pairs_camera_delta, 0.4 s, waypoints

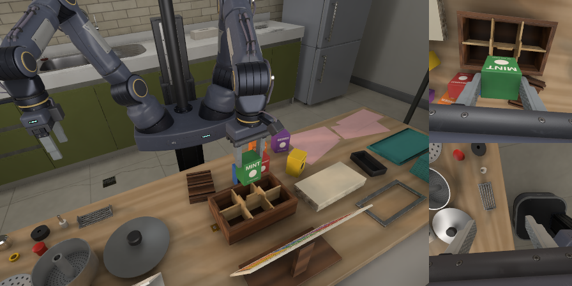R -424 8 634, 7 81 58, -34 -53 78, 76. L 94 42 631, 7 80 60, -90 31 -31, 56. Base. Camera 599, -7 -81 -58

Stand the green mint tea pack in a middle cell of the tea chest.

R: position x=+0 y=+0 z=+0 | L: position x=+22 y=+52 z=-35 rotation rx=-0.6 ry=+0.5 rz=+0.2 grip=-10
